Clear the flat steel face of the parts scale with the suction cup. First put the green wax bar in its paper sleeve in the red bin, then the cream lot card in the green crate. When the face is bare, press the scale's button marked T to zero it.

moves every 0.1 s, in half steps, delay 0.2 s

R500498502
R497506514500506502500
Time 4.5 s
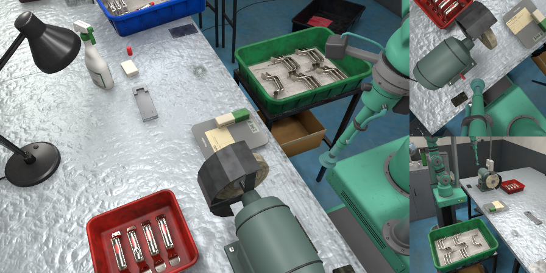C551 R553623331484599505517498599040e652546368

R490518535500512506500
R483530559500520510500
R476538577501528512500
R472544583499532514500
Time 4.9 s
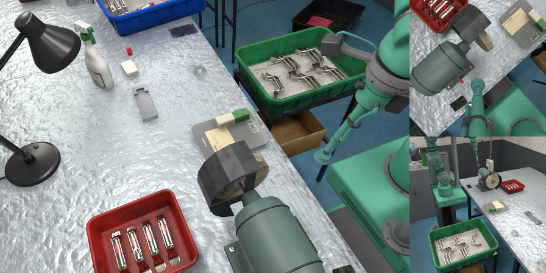C551 R550627339481598507526498597040e654546368

R470546586499532516500
R472546587499532516500
R472546587499530516500
R472546585499530518500
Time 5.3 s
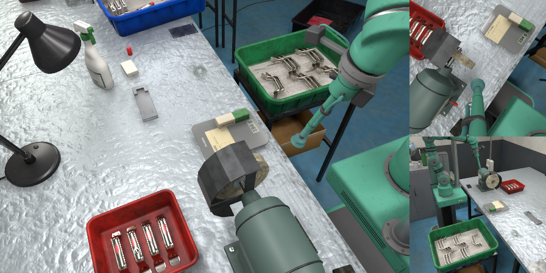C551 R544637357473596510548504588040e658547365

R472546585499532518500
R470544586497532518500
R470546588497530518500
R472546585497530518500
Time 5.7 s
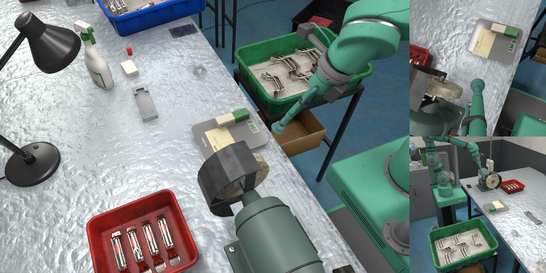C551 R537648376464592515566514574040e656548361

R472544585495530518500
R470546586495528518500
R470548588495528520500
R472546585493528520500
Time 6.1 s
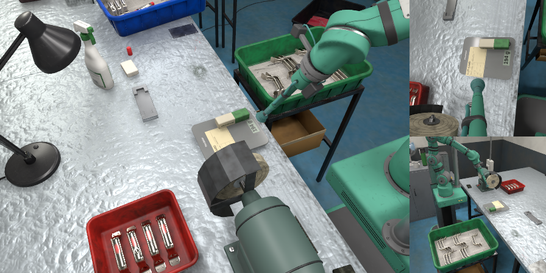C551 R530658395456588519578527556040e647547360

R472544583493528520500
R476538573495524518500
R481528557495518514500
R490516537496512508500
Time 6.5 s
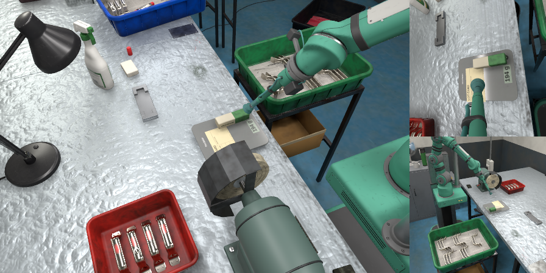C551 R524668413449583523583541538040e635549364

R499506516500504504500
hold
hold
hold
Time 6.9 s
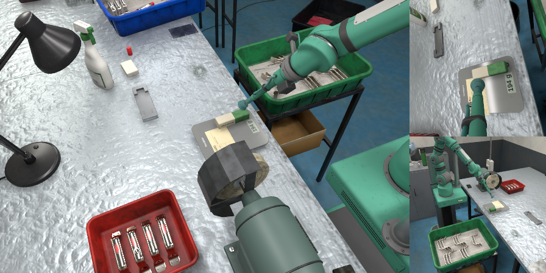C551 R522671417447581525583545533040e632549366

hold
hold
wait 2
R496504504498500492500
R488512507493502484500
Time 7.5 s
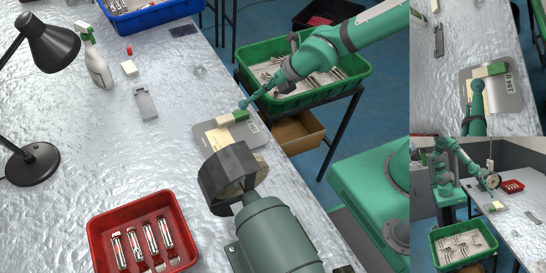C551 R522671417447581525583545533040e632549365

R481518511491502476500
R479522511489500471500
R477526511488500469500
R477526513488502469500
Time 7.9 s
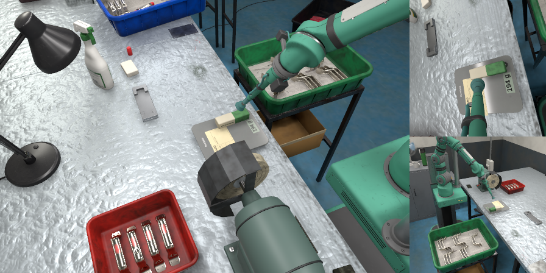C551 R519674419459589521589534530040e620550371

R479526513488502469500
R479526511488500469500
R477526511489500471500
R479526511489502471500
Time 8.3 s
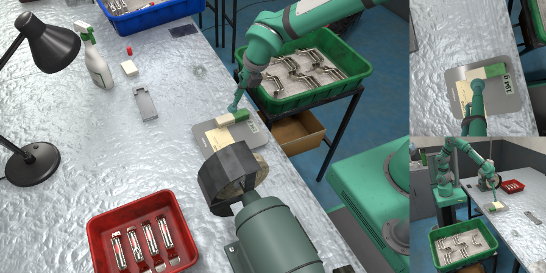C551 R514680421482598513595514528040e600556379

R483532511489502473500
R484538509491500478500
R492538504495500488500
R500530502
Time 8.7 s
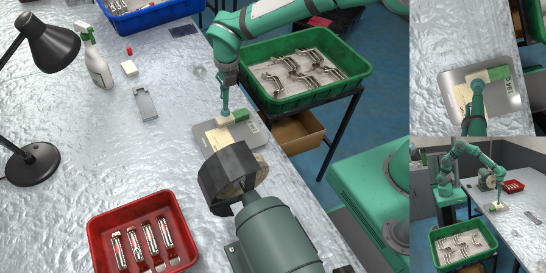C551 R509687424504600504596495526040e582568387

R504516500
hold
hold
R502498500500500500460
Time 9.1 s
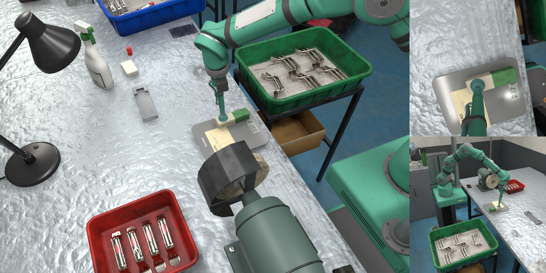C551 R508693424508600503596492527040e580570388

hold
hold
hold
hold
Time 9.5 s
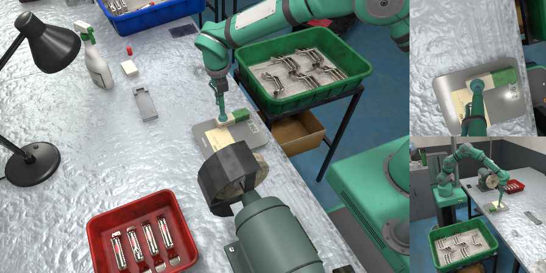C551 R508693424508600503596492527040e580570388

hold
R500498500
hold
hold
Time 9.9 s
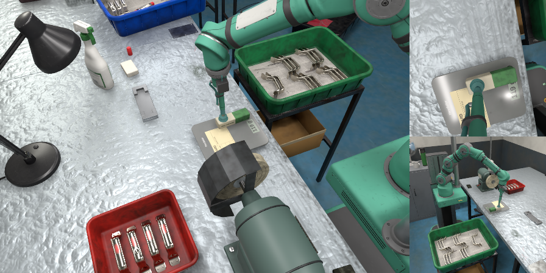C551 R508693424507600503596492527000e580570388

hold
hold
R498470498500504500500
R496446494500508500500
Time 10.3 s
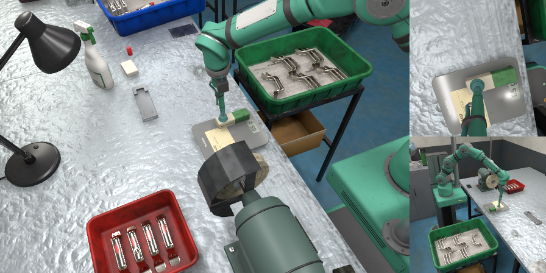C551 R508693424507600503596492527000e580570388

R487448483502520502500
R481468471502532502500
R476478467502536502500
R476484467500536502500
